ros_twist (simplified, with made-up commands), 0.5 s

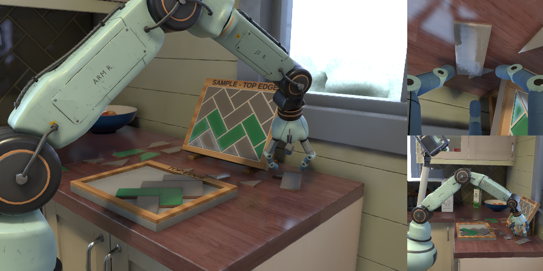R 635 -87 66, 38 19 -91, -6 98 18, 65, tips 0 -41 147, 35 20 147, -35 20 146. Base. Camera -251 -601 359, 71 67 -22, 68 -73 1

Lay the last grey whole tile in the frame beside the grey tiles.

twist: {linear: {x: 0.014, y: -0.009, z: -0.024}, angular: {x: 0.00, y: -0.01, z: -0.03}}
gripper: {position: 0.065}
thumb: {thumb_x: 0.000, thumb_y: 0.000, thumb_z: 0.000}
index: {index_x: 0.000, index_y: 0.000, index_z: 0.000}
middle: {middle_x: 0.000, middle_y: 0.000, middle_z: 0.000}
cmd_vel: {linear: {x: 0.000, y: 0.000}, angular: {z: 0.000}}
